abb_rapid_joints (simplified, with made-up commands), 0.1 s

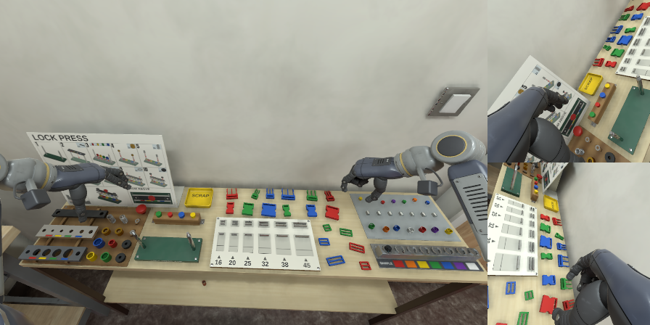R joints 64 62 -61 84 85 -88 -48, 496 -300 1001, 0 1 -100, 52 86 0, 32, tips 16 14 124, 16 77 125, 6 44 73, -10 40 66, -21 39 59. L joints 79 50 -45 107 71 -102 -25, 409 366 1044, 0 0 -100, -87 50 0, 96, tips 15 12 123, 21 -106 124, 4 -106 125, -13 -107 122, -28 -104 102. Torso joints 617. Base. Camera 115 4 1481, 71 3 -70, 5 -100 0
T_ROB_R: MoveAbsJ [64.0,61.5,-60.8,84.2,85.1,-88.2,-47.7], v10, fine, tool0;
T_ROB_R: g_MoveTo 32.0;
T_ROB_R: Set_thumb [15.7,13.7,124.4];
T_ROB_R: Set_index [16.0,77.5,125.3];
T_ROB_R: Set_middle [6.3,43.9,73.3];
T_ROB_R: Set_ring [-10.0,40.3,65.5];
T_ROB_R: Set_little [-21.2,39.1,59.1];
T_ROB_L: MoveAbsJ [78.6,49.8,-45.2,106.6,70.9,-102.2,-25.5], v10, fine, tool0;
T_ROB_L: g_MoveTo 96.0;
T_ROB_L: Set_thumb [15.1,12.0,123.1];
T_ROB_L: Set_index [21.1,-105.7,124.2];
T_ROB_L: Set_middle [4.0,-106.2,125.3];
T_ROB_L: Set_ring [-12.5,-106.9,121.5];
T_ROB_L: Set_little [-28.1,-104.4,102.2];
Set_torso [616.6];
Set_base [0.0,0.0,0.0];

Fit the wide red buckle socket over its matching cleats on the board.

T_ROB_R: MoveAbsJ [58.6,61.3,-62.8,72.6,85.9,-85.3,-60.0], v500, fine, tool0;
T_ROB_R: g_MoveTo 19.2;
T_ROB_R: Set_thumb [15.9,19.3,123.4];
T_ROB_R: Set_index [16.1,73.5,124.3];
T_ROB_R: Set_ring [-10.0,40.4,65.0];
T_ROB_R: Set_little [-20.9,39.1,59.2];
T_ROB_L: MoveAbsJ [78.7,49.8,-45.1,106.7,71.0,-102.3,-25.4], v10, fine, tool0;
Set_base [-0.3,0.2,0.0];
